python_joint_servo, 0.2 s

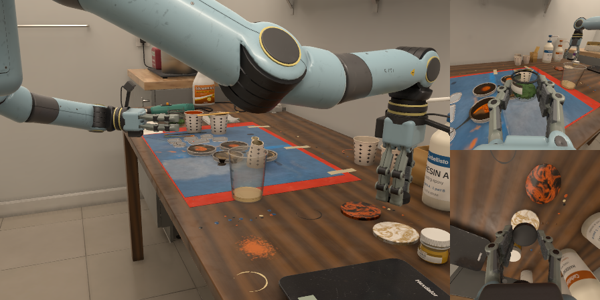R joints 32 49 50 40 -92 -100, 435 -672 840, -1 0 -100, 94 -33 -1, 46. L joints 38 -11 35 90 -62 70, 619 -97 885, 34 -94 -1, -94 -34 0, 47. Torso joints 462. Camera -356 -695 1144, 87 41 -29, 42 -91 0
right.servo_j([0.566, 0.855, 0.867, 0.705, -1.600, -1.740])
right.gripper.move(0.046)
left.servo_j([0.671, -0.198, 0.606, 1.571, -1.080, 1.216])
left.gripper.move(0.047)
torso.move(0.462)

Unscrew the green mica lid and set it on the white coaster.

right.servo_j([0.564, 0.855, 0.842, 0.704, -1.574, -1.743])
right.gripper.move(0.037)
left.gripper.move(0.037)
